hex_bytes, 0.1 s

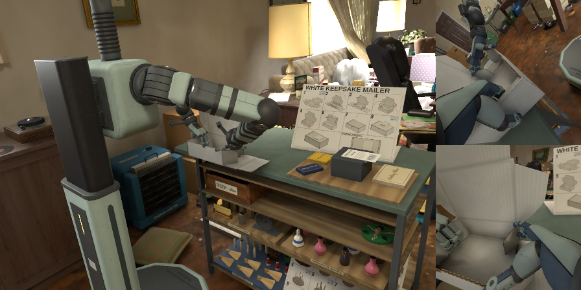R 1 506 1313, -56 61 56, 75 9 65, 81, tips 17 -30 91, 27 111 89, 1 103 94, -11 109 89. L -134 538 1443, -1 100 1, -75 -1 66, 24, tips 12 -20 104, 17 -56 105, 3 -58 104, -11 -58 102. Base. Camera 1283, -3 35 94, 100 9 0

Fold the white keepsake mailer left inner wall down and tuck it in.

8008008008008008000008008008008008008008008008008008008007FF80E800800800800E6B8017E57F58008177F68008107FB800800800800800800
